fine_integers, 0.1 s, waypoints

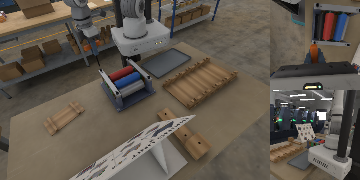R 279 -283 224, 0 0 -100, 94 35 0, 17. Base. Camera 893 -272 552, -66 17 -73, 35 93 -9
27937,-28336,22368,-17888,-25781,17,1705,0,0,0

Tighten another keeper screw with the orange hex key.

27919,-28368,22372,-17941,-25752,11,0,-37,0,0
